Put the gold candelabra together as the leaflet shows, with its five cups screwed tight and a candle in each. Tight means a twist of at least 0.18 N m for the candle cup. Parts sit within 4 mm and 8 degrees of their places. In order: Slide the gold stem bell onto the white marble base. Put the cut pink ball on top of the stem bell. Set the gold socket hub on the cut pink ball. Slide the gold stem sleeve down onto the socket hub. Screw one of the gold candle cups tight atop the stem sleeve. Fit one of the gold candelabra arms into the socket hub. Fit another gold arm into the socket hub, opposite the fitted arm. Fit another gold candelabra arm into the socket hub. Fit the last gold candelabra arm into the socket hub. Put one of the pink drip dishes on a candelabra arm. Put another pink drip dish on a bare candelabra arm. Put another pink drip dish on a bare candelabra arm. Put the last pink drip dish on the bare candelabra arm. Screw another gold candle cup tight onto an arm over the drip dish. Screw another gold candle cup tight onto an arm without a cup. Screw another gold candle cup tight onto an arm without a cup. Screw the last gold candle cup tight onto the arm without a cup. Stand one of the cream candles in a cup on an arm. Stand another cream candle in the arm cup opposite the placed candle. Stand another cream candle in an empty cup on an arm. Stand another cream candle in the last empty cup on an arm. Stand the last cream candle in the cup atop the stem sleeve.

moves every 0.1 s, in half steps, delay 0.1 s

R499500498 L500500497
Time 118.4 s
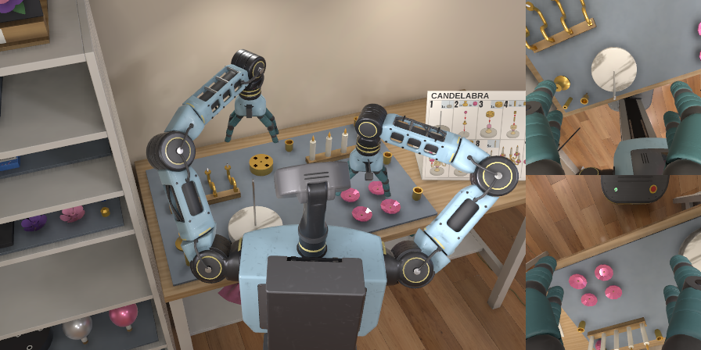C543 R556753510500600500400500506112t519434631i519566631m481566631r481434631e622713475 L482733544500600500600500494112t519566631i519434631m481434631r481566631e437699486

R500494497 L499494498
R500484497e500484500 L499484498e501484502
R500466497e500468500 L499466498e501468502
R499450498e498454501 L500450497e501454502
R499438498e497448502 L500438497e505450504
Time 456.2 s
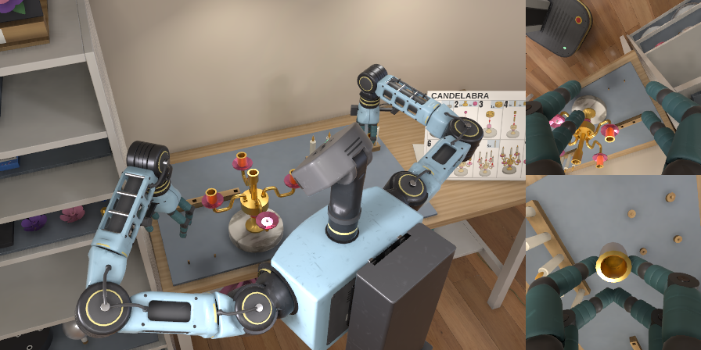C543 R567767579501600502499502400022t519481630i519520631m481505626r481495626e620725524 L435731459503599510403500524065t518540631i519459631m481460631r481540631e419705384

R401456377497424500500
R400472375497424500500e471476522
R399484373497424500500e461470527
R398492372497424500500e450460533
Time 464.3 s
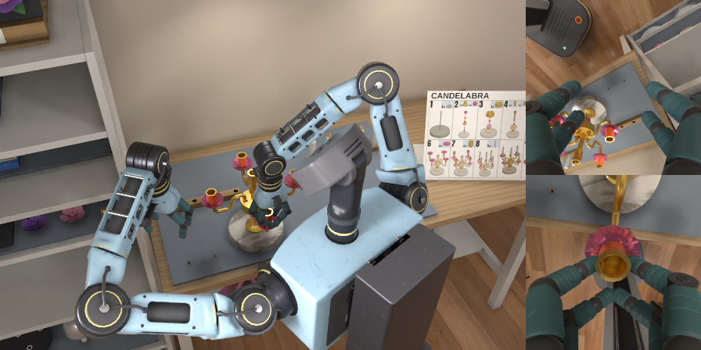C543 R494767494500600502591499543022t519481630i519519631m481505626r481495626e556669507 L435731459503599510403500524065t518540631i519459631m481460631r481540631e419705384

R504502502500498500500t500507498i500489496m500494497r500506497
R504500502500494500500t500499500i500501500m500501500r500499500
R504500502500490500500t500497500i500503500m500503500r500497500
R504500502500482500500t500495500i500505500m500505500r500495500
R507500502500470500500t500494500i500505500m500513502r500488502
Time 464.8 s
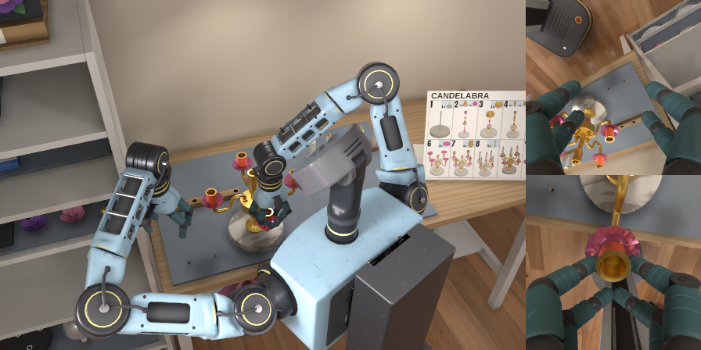C543 R494767494500600503589499545027t519478630i519521631m481507627r481493627e556669507 L435731459503599510403500524065t518540631i519459631m481460631r481540631e419705384

R508500504500452500500m500515504r500486504
R512498509499420498500t500499501i500501500m500513504r500487504
R514498515500388497500m500509502e520532553
R513498520500368497500m500505501r500495501e522538556
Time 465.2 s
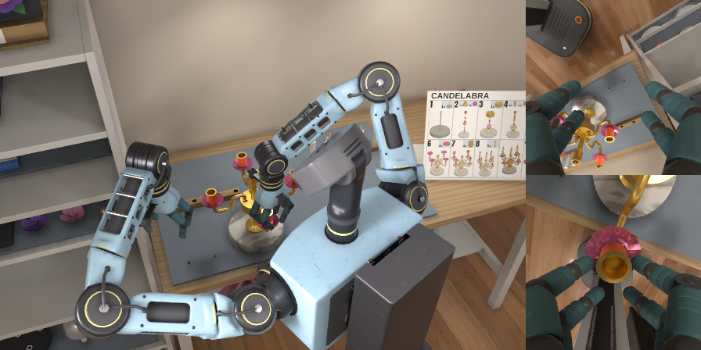C543 R495767495500600502573498569037t519473631i519526631m481520630r481480630e558671512 L435731459503599510403500524065t518540631i519459631m481460631r481540631e419705384

R510498523500362497500t500501500r500497501e521542554
R505498524500360497500e517546552
R500498523500360497500e514546548
R496498521500360497500r500499500e506544541
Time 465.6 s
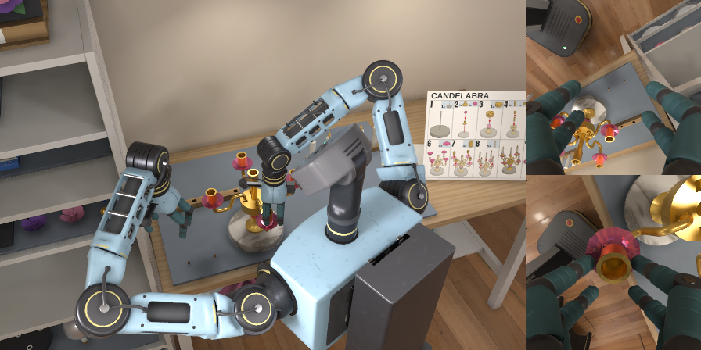C543 R496766499500600502498498600035t519474631i519525631m481525631r481475631e562679522 L435731459503599510403500524065t518540631i519459631m481460631r481540631e419705384

R492498519500360497500e499542536
R487498515500360497500e494540532
R484500512502358499500e489538526
R482500509502358499500e486536521
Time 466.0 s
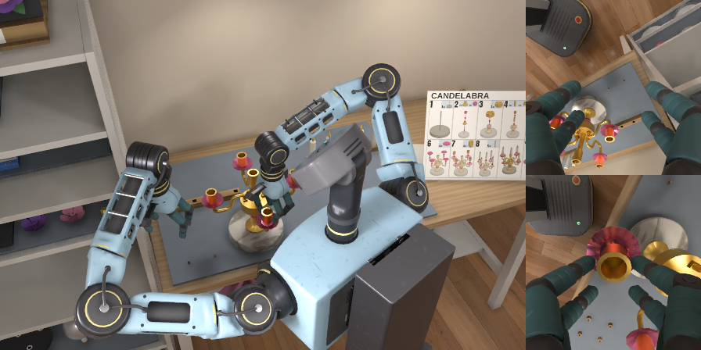C543 R495766503500600502422499563035t519474631i519525631m481525631r481475631e562686529 L435731459503599510403500524065t518540631i519459631m481460631r481540631e419705384

R481500505502360496500e481534517
R480498497502360496500e478532514
R480500493500360497500e477528513
R482500489500360497500e477526510
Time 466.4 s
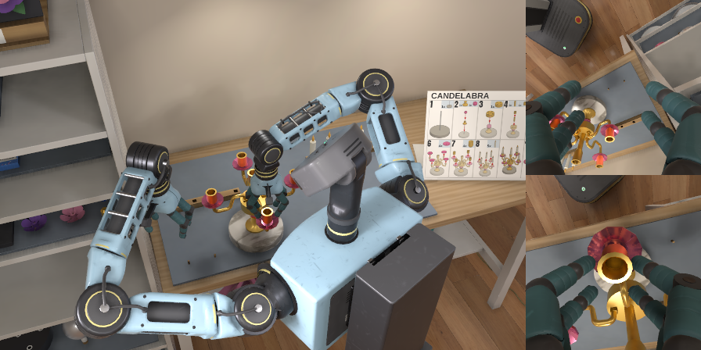C543 R491766504500600502402500480035t519474631i519525631m481525631r481474631e559692532 L435731459503599510403500524065t518540631i519459631m481460631r481540631e419705384

R485500487502360499500e479526509
R488500481502358499500e480526507
R493500480502358499500e482524506
R497500477502360496500e485520507
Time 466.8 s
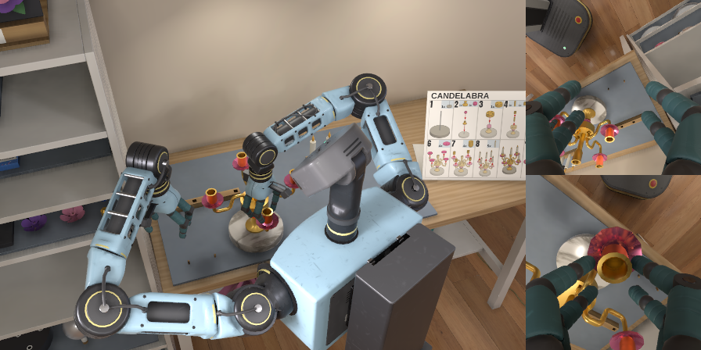C543 R487766502499600502452501412035t519474631i519525631m481525631r481474631e556697534 L435731459503599510403500524065t518540631i519459631m481460631r481540631e419705384

R502500476502360496500e488520507
R507500477502360496500e490522507
R511500479500360497500e496522508
R517500482500360497500e502522509
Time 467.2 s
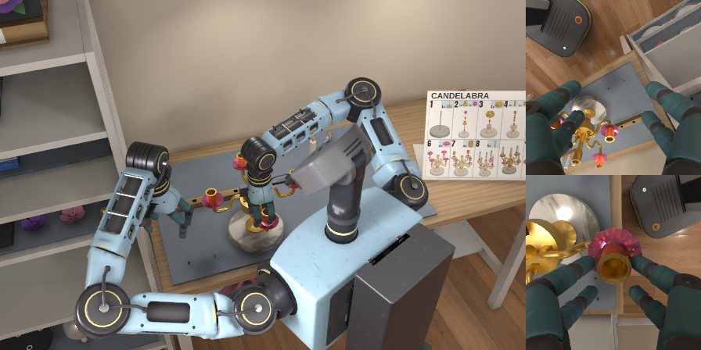C543 R487766498499600502537502407035t519474631i519525631m481525631r481474631e553701535 L435731459503599510403500524065t518540631i519459631m481460631r481540631e419705384

R519500485500358497500e504520509
R522500489500358497500e508522511
R522498493500360497500e511522512
R526500498502360496500e514522512
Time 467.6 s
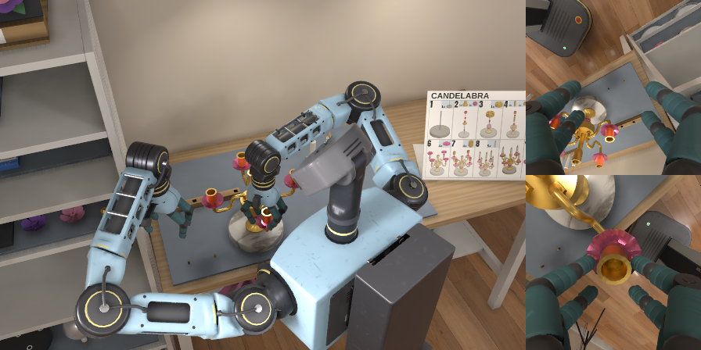C543 R490766495499600502595501469035t519474631i519525631m481525631r481474631e554704536 L435731459503599510403500524065t518540631i519459631m481460631r481540631e419705384

R524500502503368498500e516520511
R517500502502408499500e514514509
R508498501500454500500
hold
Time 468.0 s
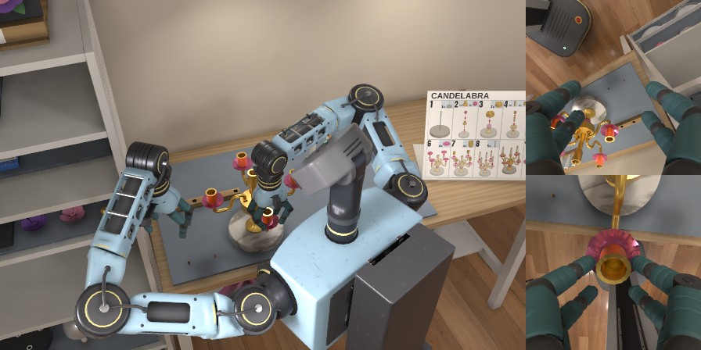C543 R493766495499600503589500545035t519474631i519525631m481525631r481474631e556708538 L435731459503599510403500524065t518540631i519459631m481460631r481540631e419705384

hold
hold
Rt500506500i500494500m500495500r500506500
R502500499500502500500t500503499i500497499m500497499r500504499
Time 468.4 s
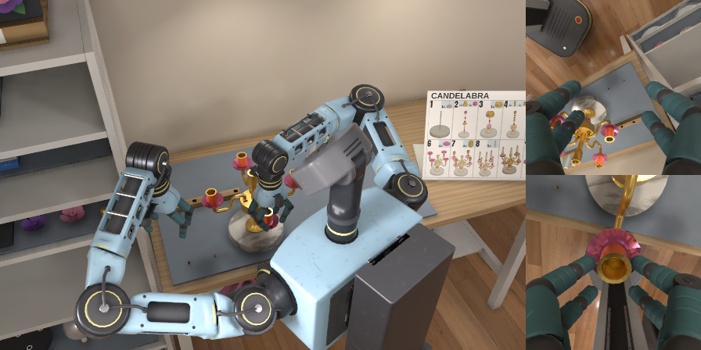C543 R494766495499600502586500551035t519474631i519525631m481525631r481475631e557708538 L435731459503599510403500524065t518540631i519459631m481460631r481540631e419705384

R502500499500504500500t500511497i500483495m500483495r500517495
R500500497500508500500t500505500i500501500m500496500r500505500
R498500497500524500500t500498501m500498501
R495500496500544500500i500502501m500500503r500500503
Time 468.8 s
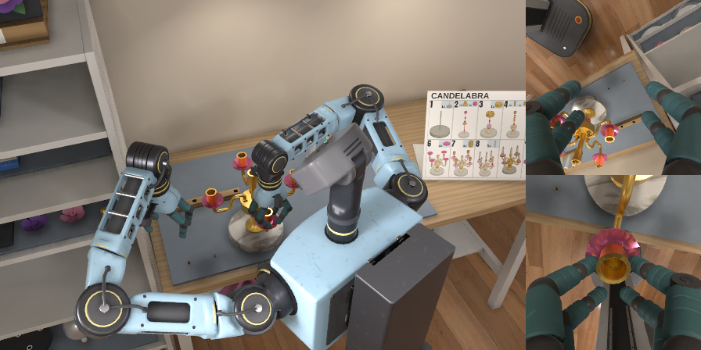C543 R493766495499600502588500548027t519479631i519523631m481515629r481485629e556708538 L435731459503599510403500524065t518540631i519459631m481460631r481540631e419705384

R490502497498580501500t500503499i500495499m500499500r500502500e490488493
R486500498500610503500t500515495i500479493m500483493r500518492e488482491
R481500502500632503500t500525490i500466484m500470483r500531482e487480490
R481498505500638503500t500527487i500462478m500467479r500533478e487480490
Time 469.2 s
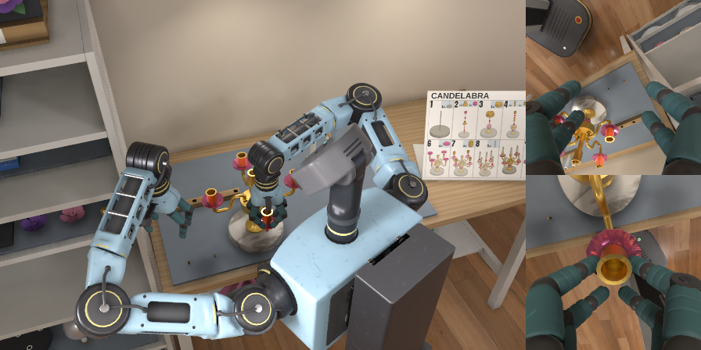C543 R491767495500600502600500498024t519481630i519521631m481509628r481492628e554706537 L435731459503599510403500524065t518540631i519459631m481460631r481540631e419705384

R482498509500640503500i500462478m500476483r500524483e491480492
R487498512501640504500i500461477m500475483r500524483e496480491
R491498517501640504500e501480492
R495498519501640504500e505482494
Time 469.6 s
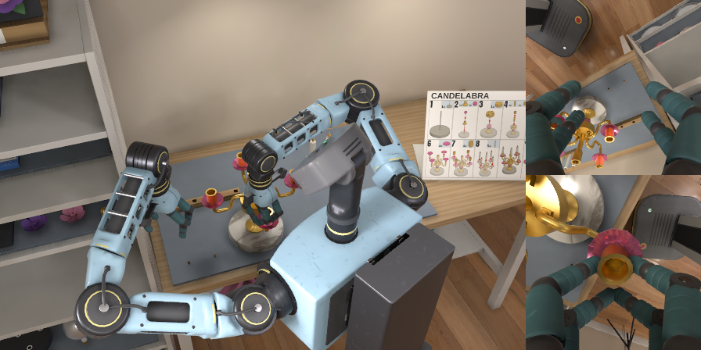C543 R488767497500600502563502422022t519482630i519521630m481506626r481496626e553702535 L435731459503599510403500524065t518540631i519459631m481460631r481540631e419705384

R497498520498640504500e508480494
R503498520500640503500e511478494
R507498520500640503500e514478495
R512498519500640503500e516480495
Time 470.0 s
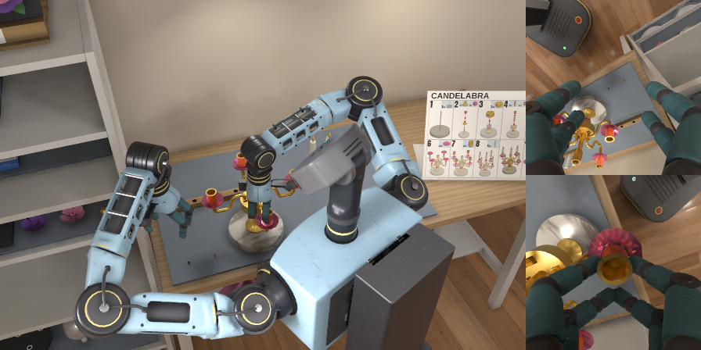C543 R487767500500600502481502402022t519482630i519521630m481505626r481496626e554699534 L435731459503599510403500524065t518540631i519459631m481460631r481540631e419705384

R517498515501640504500e519480495
R520496513500640503500e520476493
R523498510500640503500e520474490
R524498505500640503500e519472488
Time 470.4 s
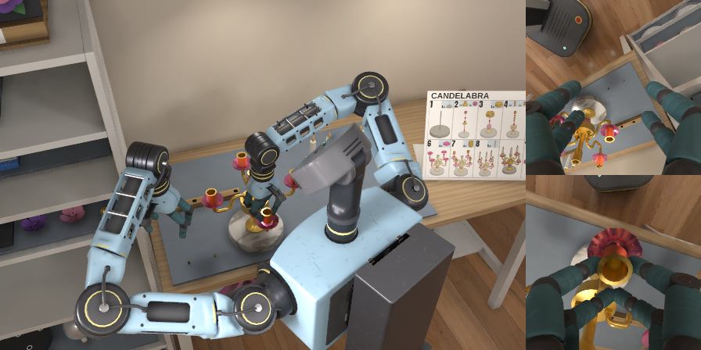C543 R489767503499600502413500451022t519482630i519521630m481505626r481496626e557695533 L435731459503599510403501524065t518540631i519459631m481460631r481540631e419705384

R524498499500640503500e518472487
R525498496500640503500e516470485
R523498490500638503500e513468480
R520498487500638503500e509466478
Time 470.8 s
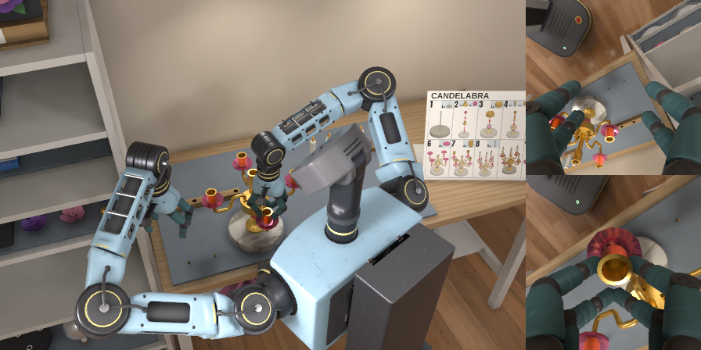C543 R493767504499600502406498535022t519482630i519521630m481505626r481496626e561690531 L435731459503599510403501524065t518540631i519459631m481460631r481540631e419705384

R518500484498640504500e504464472
R514500479498640504500e500460470
R510500477498640504500e493460465
R506498478500640503500e489460458
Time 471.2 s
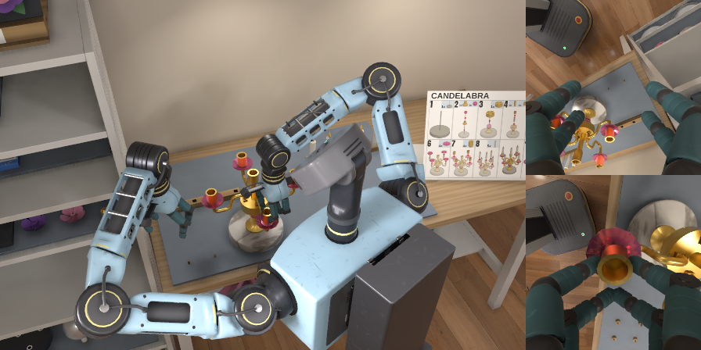C543 R496767501499600502466497594022t519482630i519521630m481505626r481496626e562683526 L435731459503599510403500524065t518540631i519459631m481460631r481540631e419705384

R500498477500640503500e484460452
R496500478498640504500e480460447
R490500480498640504500e476460445
R488498484498632504500e475464444
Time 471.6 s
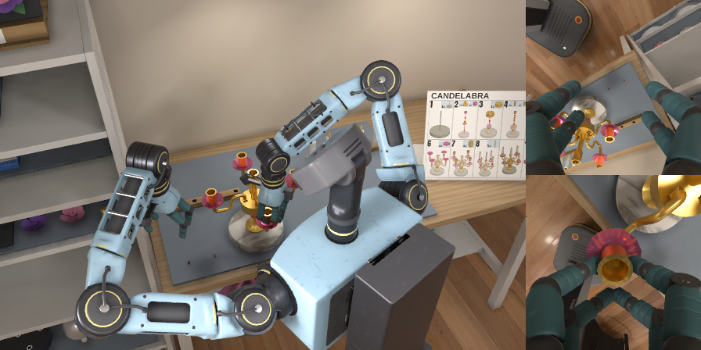C543 R495767497499600502550498587022t519482630i519521630m481505626r481496626e560675517 L435731459503599510403500524065t518540631i519459631m481460631r481540631e419705384

R492498489500592503500
hold
hold
R504498499500502500500
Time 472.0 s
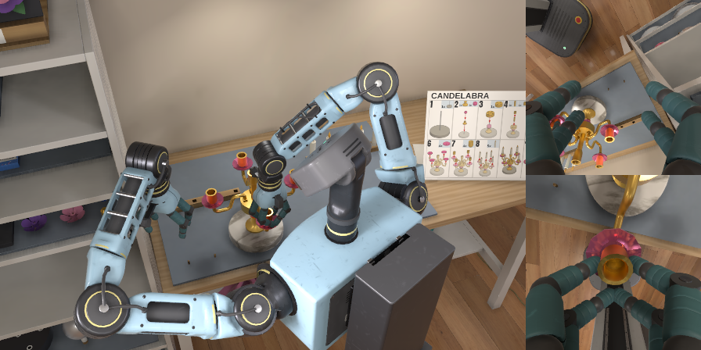C543 R493767495499600502586499551022t519482630i519521630m481505626r481496626e556670510 L434731459503599510403501524065t518540631i519459631m481460631r481540631e419705384

hold
Rt500523490i500464480m500477485r500522485
R502498499500498500500t500511496i500482493m500489494r500511494
R503498500500496500500t500499500i500501500m500501500r500499500
R504498499500492500500t500497500i500503500m500502500r500497500
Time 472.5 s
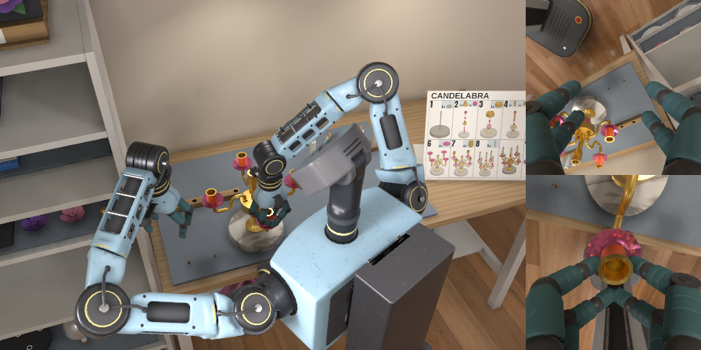C543 R494767495500600502586499551023t519482630i519521630m481506627r481495626e556670510 L435731459503599510403500524065t518540631i519459631m481460631r481540631e419705384

R506498501500486500500t500496500i500504500m500504500r500496500
R507498502500474500500t500494500i500505500m500512502r500488502
R508498504500458500500t500494500i500505500m500514503r500486503
R510498507500430500500t500497500i500500501m500513503r500486503
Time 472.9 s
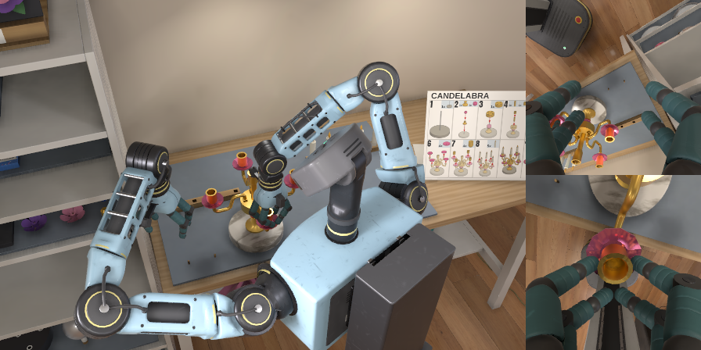C543 R494767495500600502581499558032t519477630i519525631m481511627r481490627e557671511 L435731459503599510403500524065t518540631i519459631m481460631r481540631e419705384

R514498512502398499500t500499501m500509503r500490503e518530544
R513498518500374497500i500498500e520536550
R510498520500364497500m500503501e519540551
R506498521500362497500m500502500r500498500e515544549
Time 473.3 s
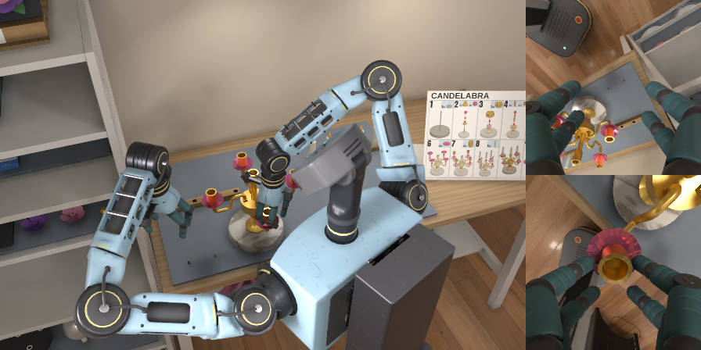C543 R496766497499600502538498593036t519474631i519526631m481523631r481477631e560676518 L435731459503599510403500524065t518540631i519459631m481460631r481540631e419705384

R501498522502362499500e511544544
R496498521503362498500r500499500e505544539
R492498519503362498500e500542533
R488498517502362496500e493540528
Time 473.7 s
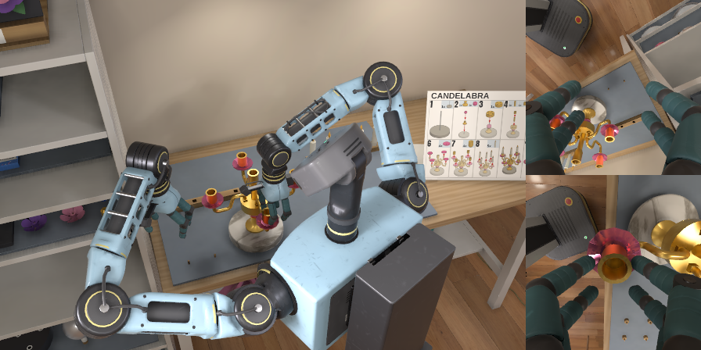C543 R496766501499600502455498589035t519474631i519526631m481525631r481475631e563683526 L435731459503599510403500524065t518540631i519459631m481460631r481540631e419705384

R484500512500362497500e488536524
R482500509500362497500e486534521
R481500505500362497500e482532516
R482498499502362496500e480530513
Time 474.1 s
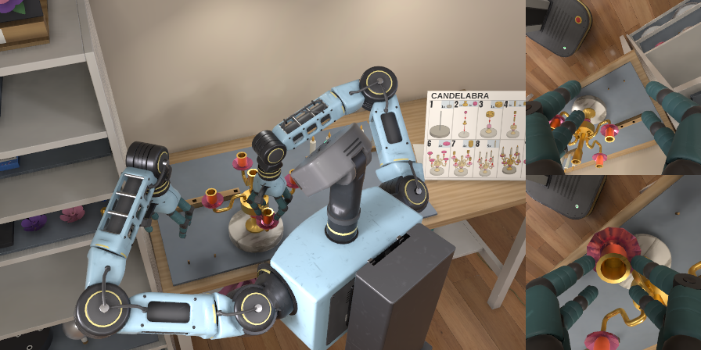C543 R493766504499600502403499524035t519474631i519526631m481525631r481475631e561690531 L435731459503599510403500524065t518540631i519459631m481460631r481540631e419705384

R480498493503360498500e476528511
R482500489502360499500e477526510
R485500487500362497500e479526509
R489500483500362497500e479524506
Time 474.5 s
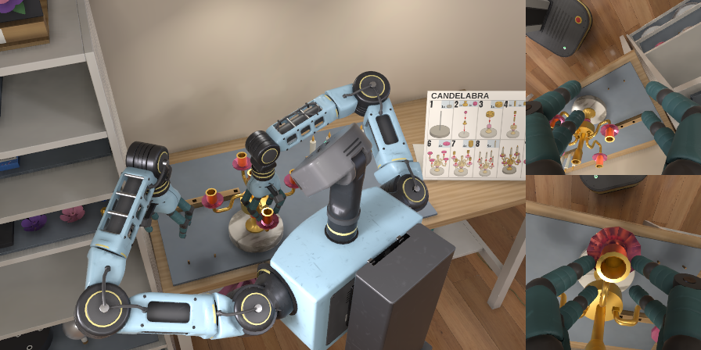C543 R489766503499600502419501442035t519474631i519526631m481525631r481475631e558695533 L435731459503599510403500524065t518540631i519459631m481460631r481540631e419705384

R493500480503362498500e479524506
R497500477502362499500e484520505
R502500476500362497500e486520505
R506500478500362497500e489522506
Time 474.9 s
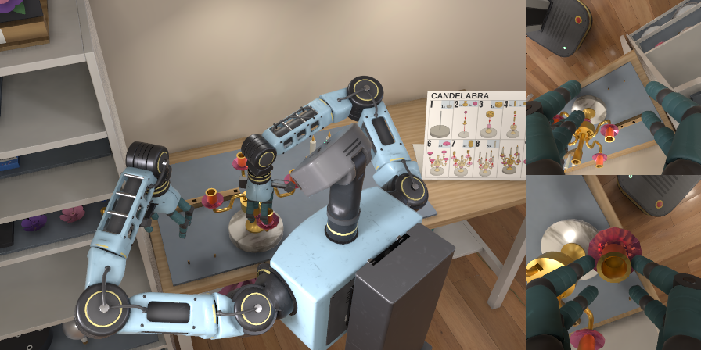C543 R487766500499600502491502400035t519474631i519526631m481525631r481475631e554699534 L435731459503599510403500524065t518540631i519459631m481460631r481540631e419705384

R509500478502362496500e493522508
R514500482503362498500e499520508
R518500484500360497500e502520509
R523500487500360497500e507520510
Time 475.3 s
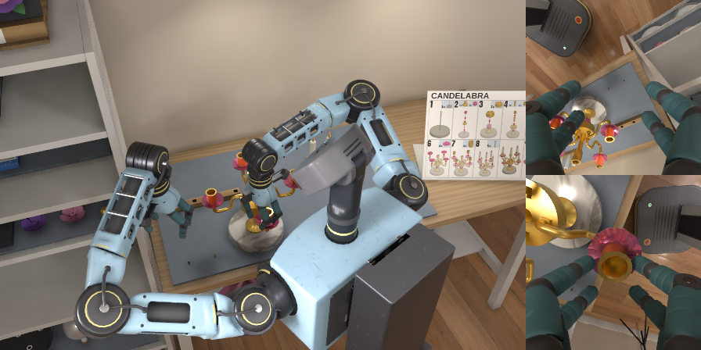C543 R488766496499600502570502428035t519474631i519526631m481525631r481475631e553703535 L435731459503599510403500524065t518540631i519459631m481460631r481540631e419705384

R524500492500362497500e511522512
R525500496500362497500e514524512
R524498502500364497500e516522511
R518500504502396499500e513516508
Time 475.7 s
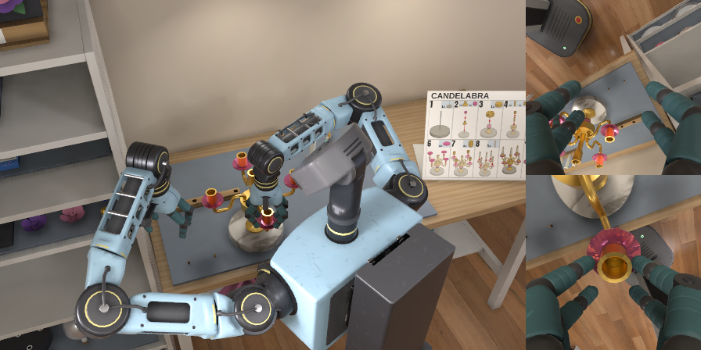C543 R492766494499600502600501506035t519474631i519526631m481525631r481475631e555706537 L435731459503599510403500524065t518540631i519459631m481460631r481540631e419705384

R511500502502442499500
hold
hold
hold
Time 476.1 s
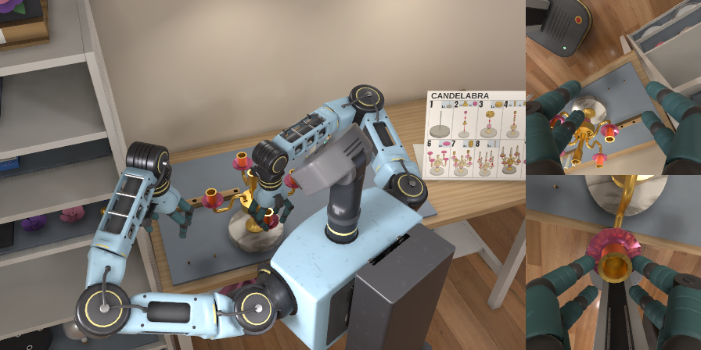C543 R494766495499600502586500551035t519474631i519526631m481525631r481475631e556708538 L435731459503599510403500524065t518540631i519459631m481460631r481540631e419705384

R503498500t500503500i500498500m500498500r500502500
R503498500500502500500t500509500i500492500m500492500r500508500
R503500500501504502500t500507498i500489497m500489497r500511497
R502502499501508502500t500504500i500496500m500496500r500504500
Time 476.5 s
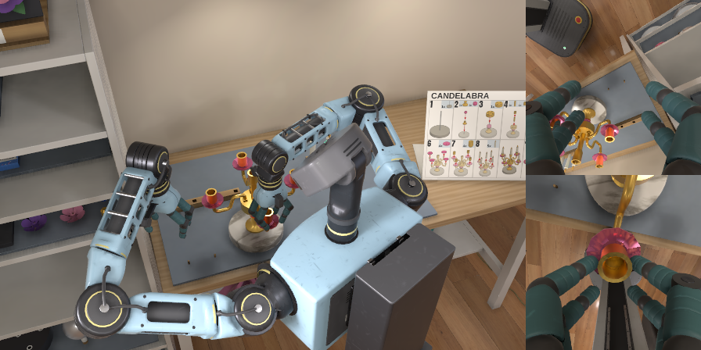C543 R494766495499600502586499550027t519479631i519522631m481522631r481478631e556708538 L435731459503599510403500524065t518540631i519459631m481460631r481540631e419705384

R499502498498524501500t499500500i500501500m500496500r500504500
R495500496498544501500t500499500
R490500497498578501500m500497501r500503501
R486500498500606503500t500509497i500486496m500490496r500510496e486482491
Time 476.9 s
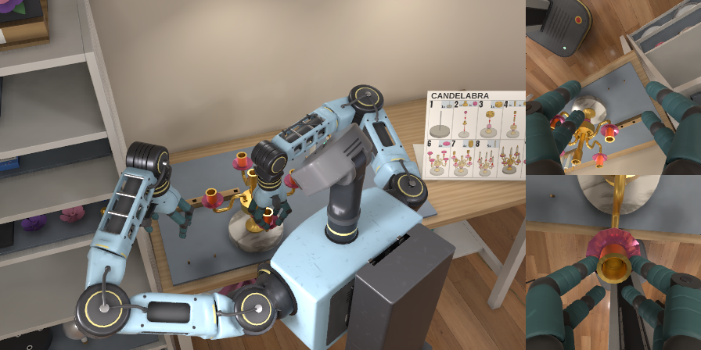C543 R493767495499600502594500534029t518478631i519523631m481517631r481484631e556708538 L435731459503599510403500524065t518540631i519459631m481460631r481540631e419705384

R483500501500626503500t500520493i500471488m500476488r500524488e487478490
R481498505498632504500t500527487i500461478m500466478r500534478e489478488
R482498509498634504500t500526487i500462478m500474482r500526482e490482490
R485498514498634504500t500527487i500461477m500476484r500524484e493482490
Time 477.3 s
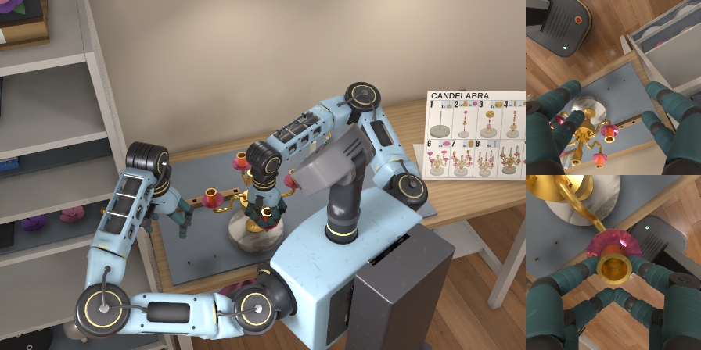C543 R489767495499600502591502459023t518482630i519520631m481505626r481495626e554705536 L435731459503599510403500524065t518540631i519459631m481460631r481540631e419705384

R489498516500634503500t500526488e498482494
R493498518500636503500i500460477e502482493
R497498520500634503500e506482495
R500498520500634503500e511480494
